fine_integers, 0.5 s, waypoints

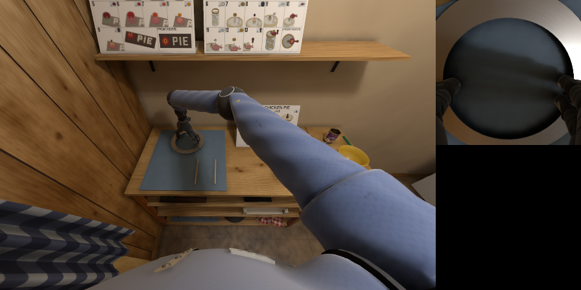R 894 227 31, 0 0 -100, -39 -92 0, 141, tips 0 -82 178, 15 82 180, -15 82 180. Base. Head 0 49. Camera 137 -1 839, 66 0 -75, 0 -100 0
89366,22673,3145,30758,-6286,61,14111,0,-8186,17844,1517,8165,17975,-1517,8185,17976,0,0,0,0,8483

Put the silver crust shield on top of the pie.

89346,22701,3293,30727,-6287,57,15230,0,-9780,17129,1517,9678,17372,-1517,9598,17385,4,-5,1,7,8469
